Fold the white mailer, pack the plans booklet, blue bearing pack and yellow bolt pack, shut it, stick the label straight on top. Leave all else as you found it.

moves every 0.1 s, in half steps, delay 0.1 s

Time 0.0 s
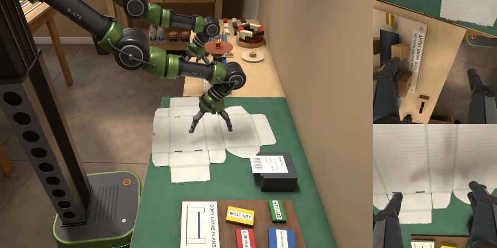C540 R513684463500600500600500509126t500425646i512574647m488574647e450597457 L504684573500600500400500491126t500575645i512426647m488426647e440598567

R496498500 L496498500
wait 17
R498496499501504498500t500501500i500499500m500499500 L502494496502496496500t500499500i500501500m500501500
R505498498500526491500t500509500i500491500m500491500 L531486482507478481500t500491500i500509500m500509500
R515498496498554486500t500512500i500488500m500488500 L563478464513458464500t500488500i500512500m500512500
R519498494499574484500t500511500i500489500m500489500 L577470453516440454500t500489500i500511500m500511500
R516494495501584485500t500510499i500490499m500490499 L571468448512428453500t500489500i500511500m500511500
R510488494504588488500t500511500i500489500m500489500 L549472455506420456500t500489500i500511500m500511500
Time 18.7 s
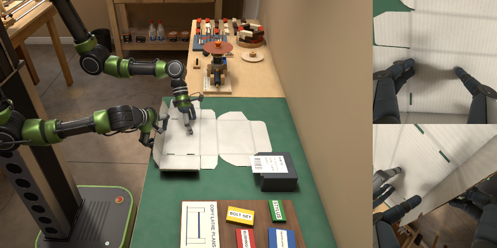C540 R466691462525593527434537434048t500467629i512535631m488532631e358644421 L495700491525597499493501400080t500550646i512452647m488452647e398640526

R567530495489498508500
R559540498491500509500i500492498
R547546499491500509500
R537548498492500507500
R527540500i500495503
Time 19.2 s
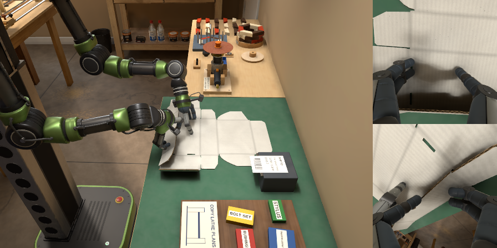C540 R477697461519596520432528433047t500467629i512531626m488532631e371644423 L495700491526597499493501400081t500550646i512452647m488452647e399640526

R518530500
R500502500504496496500i500496508 Lt500504500
R483480503509494491500t500500501i500496509 Lt500503500
R461468503513494491500i500497509
R439468505513496491500i500499507 Lt500502501
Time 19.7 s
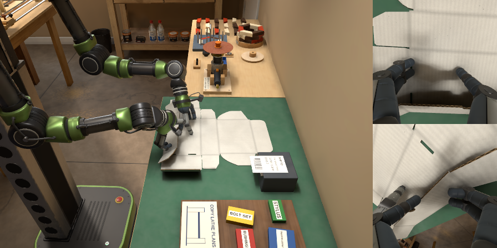C540 R477696461521596520432529433046t500466630i512528629m488532631e367644423 L495700490525597499493501400082t500551645i512452647m488452647e398640526

R427484499
R422506490503498499500t500501500i500503501 Lt500502501
R428528475498498504500i500503498 Lt500501501
R437544460495498506500i500503497
R453552438t500506499 Lt500500501
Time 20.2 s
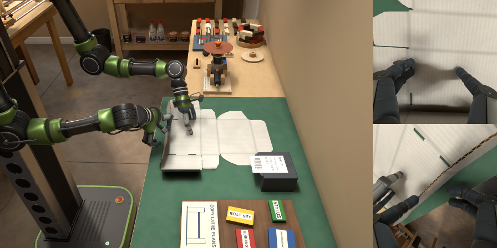C540 R464691459526593525434536434052t500461630i512530632m488532631e353643420 L495700491525597499492501400082t500552646i512452647m488452647e399640526

R468556421493500510500t500508499i500502498
R490548421495500511500t500508499 Lt500499501
R522502437t500503500 Lt500499501
R540486460499500502500t500499500 Lt500499501
R555480479501500498500
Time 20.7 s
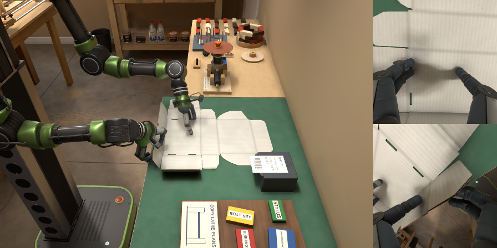C540 R461698447522595523433532433045t500469629i512532630m488532631e353643422 L495700490525597499492501400082t500550646i512452647m488451647e398640526

R566476493504500496500 Lt500499500
R569474501506500492500 Lm500501500
R566474511510500489500
R558474522512498486500t500504500i500499500m500496499
R539478538514492480500t500505500m500496500
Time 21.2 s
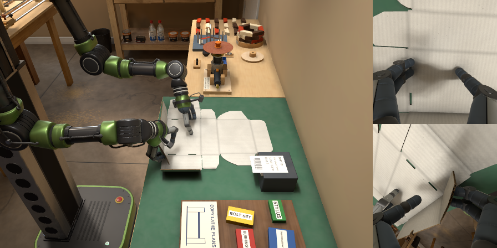C540 R474693446526593527435537434048t500467629i512534631m488532631e363644422 L495700490525597499492501400082t500550645i512452647m488451646e398640526

R519480552515484470500m500500499 Lt500498501m500502500
R496486561513468460500t500501499i500498499m500498499
R479492564512454453500t500506497i500493498m500493498
R471498562505444453500t500514493i500486496m500485495 Lm500503501
R468502555499438457500t500519490i500484495m500483494 Lt500498502
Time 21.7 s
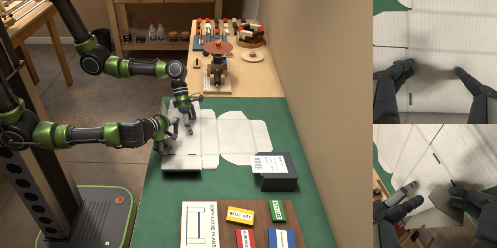C540 R475690458541581543463557427033t500477626i512527629m488528630e361644422 L495700490525597499492501400082t500550645i512452647m488451646e398640526

R468506551494436463500t500515493i500487496m500486495
R469510545488440470500t500490506i500504503m500504503 Lt500497502m500503501
R476510530489456481500m500510506 Lm500504501
R487502516t500488508i500506505m500509507 Lt500497501
R506478496i500502502m500506505
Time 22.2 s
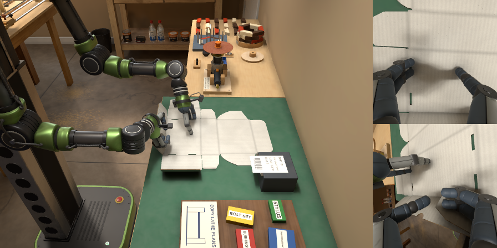C540 R470691466539576552502556417029t500477628i512523629m488524630e364644422 L495700490525597499492501400081t500550646i512452647m488451647e398640526

R525450481
R541420462m500500501 Lt500496501
R552408450497500501500m500499499 Lm500504500
R569428434487502504500m500497498 Lm500505500
R584460421474506507500m500496497 Lt500496500
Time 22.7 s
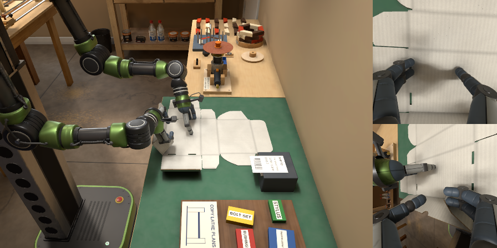C540 R476679460538576552504555417032t500476630i512523631m488526633e371644421 L495700490525597499492501400081t500550646i512452647m488451647e398640526

R600496411463508511500
R609522407456510512500
R613536404452510512500 Lt500495501
R609544407453510510500
R596556420460508509500
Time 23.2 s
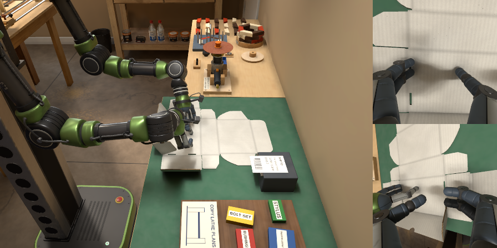C540 R496680442535589529496532405030t500476630i512523631m488523631e393639419 L495700490525597499492501400081t500550645i512452647m488451646e398640526

R580570437468506506500 Lm500505501
R560588456479504505500
R542594474
R525574486
R512542495 Lt500494502
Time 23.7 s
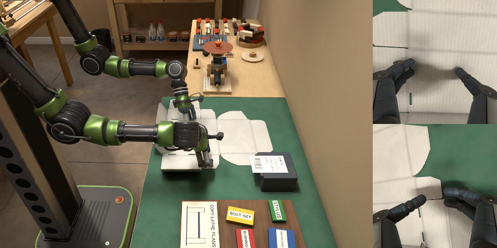C540 R510696431531594512492515401030t500476630i512523631m488523631e408633417 L495700490525597499492501400081t500550645i512452647m488452647e398640526

hold
hold
Lm500506500
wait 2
Lt500494501
hold
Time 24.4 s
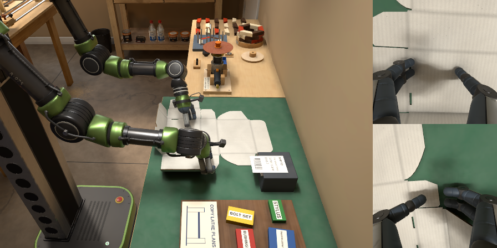C540 R511699431531594511492514401030t500476630i512523631m488523631e408633417 L495700490525597498492500400080t500549646i512452647m488452646e398640526

hold
R512502504500496500500
R522504504500492500500
R521514506500492500500 Lt500494500
R513526504
R504530504
R501524507
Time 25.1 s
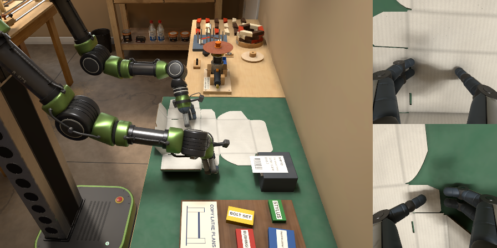C540 R514702431531594512496514401030t500476630i512523631m488523631e414630416 L495700490525597499492501400080t500549645i512452647m488452646e398640526

R502514514
R501508521
R500506522 Lm500506501
R499506520m500499501
R498502513510500498500
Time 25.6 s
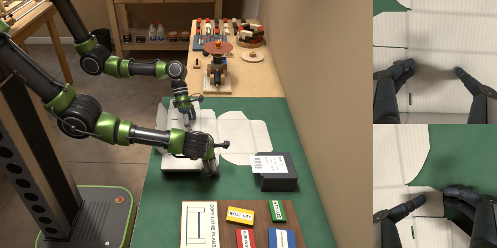C540 R515703434531594512496514401031t500476630i512523631m488524630e414629417 L495700490525597499492501400080t500549645i512452647m488452646e398640526

R498498508521500499500m500498501
R498494504534500499500m500497501 Lt500494502
R497490501543500499500m500496501
R497484501548500497500m500495500
R499480502547500496500m500493500
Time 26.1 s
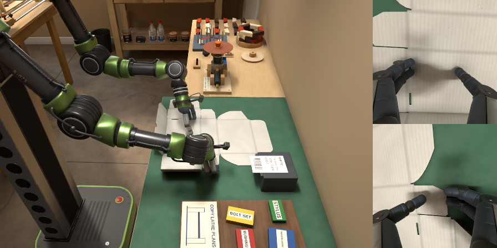C540 R514702434532591528496531405032t500476630i512523631m488527632e416628414 L495700490525597499492501400080t500549646i512452647m488451647e398640526

R500474504537500498500m500492499
R500468509525500499500m500490498
R501464516m500488497 Lm500507501
R502464523504500500500m500487496 Lt500495501
R502462532494500499500m500487495 Lm500508500
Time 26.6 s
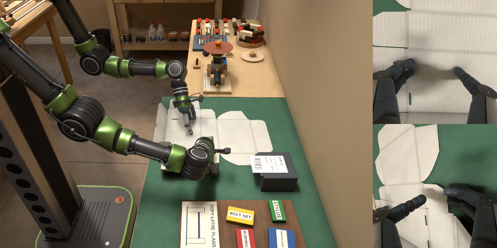C540 R514696435532583545497548413033t500476630i512523631m488529633e417627411 L495700490525597499492501400080t500548646i512452647m488451647e398640526

R501462538484500501500m500488496
R500466549478500500500
R499468555472500502500 Lm500508500
R502474559470502501500m500498501 Lt500495501
R503482562469502500500m500501501
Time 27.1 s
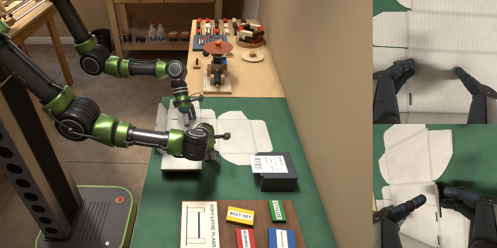C540 R515689443532589534497537407026t500476630i512523631m488516628e412631417 L495700490525597499492501400080t500550646i512452647m488452647e398640526

R502494564470502501500m500503501 Lt500494500
R502504564470500501500m500504501
R504512560479500501500m500504501
R503518557m500504501
R503526553m500503501
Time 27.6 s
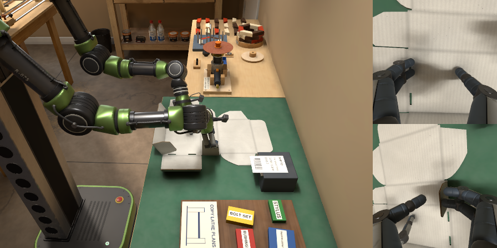C540 R515689454531594517496519402028t500476630i512523631m488520630e412631425 L495700490525597499492501400081t500550645i512452647m488452646e398640526

R501530547m500503501
R502536541
R500540536 Lt500493502
R500542527m500501500
R500538518
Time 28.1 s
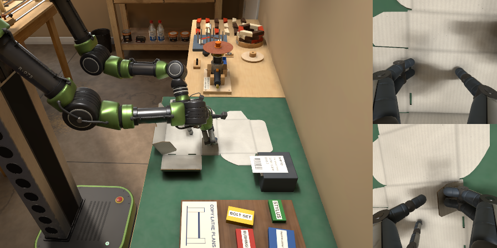C540 R515695463531594516496518402030t500476630i512523631m488523631e414630428 L495700490525597499492501400081t500550645i512452647m488452646e398640526

R501526512
R500508504
R500472500
R497438492 Lt500493501
R488422474504500500500
